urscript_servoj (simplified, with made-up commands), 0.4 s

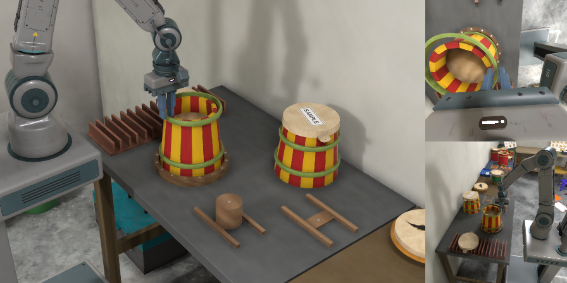R joints 16 10 -10 133 2 39 65, 364 -147 206, -3 0 -100, -100 3 3, 14. Torso joints 524. Camera -479 -1368 1071, 53 65 -54, 78 -63 1
servoj([0.2839, 0.1676, -0.1729, 2.3169, 0.0283, 0.6865, 1.1269])
rq_move(222)
set_torso([0.524])

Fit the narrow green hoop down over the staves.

servoj([0.2328, 0.1724, -0.1657, 2.2973, -0.0107, 0.6884, 1.2165])
rq_move(98)
